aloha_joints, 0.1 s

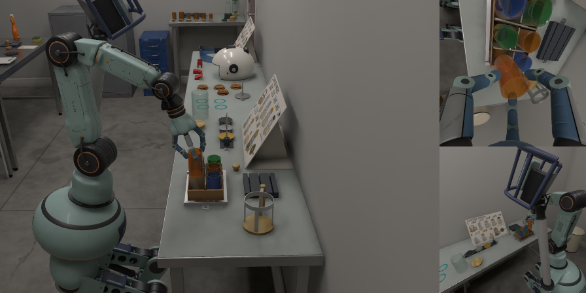R joints 17 -27 129 6 47 3, 317 -82 181, 32 -8 -94, 86 -38 33, 47, tips 0 -31 146, 28 15 146, -28 16 146. Torso joints 88. Base. Camera 291 -1430 878, 8 89 -45, 100 -9 -1
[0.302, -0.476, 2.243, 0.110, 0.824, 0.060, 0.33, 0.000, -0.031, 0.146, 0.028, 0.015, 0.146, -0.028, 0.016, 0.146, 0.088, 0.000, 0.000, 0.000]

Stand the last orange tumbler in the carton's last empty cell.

[0.294, -0.455, 2.283, 0.110, 0.765, 0.063, 0.23, 0.000, -0.024, 0.144, 0.016, 0.011, 0.142, -0.015, 0.010, 0.142, 0.088, 0.000, 0.000, 0.000]
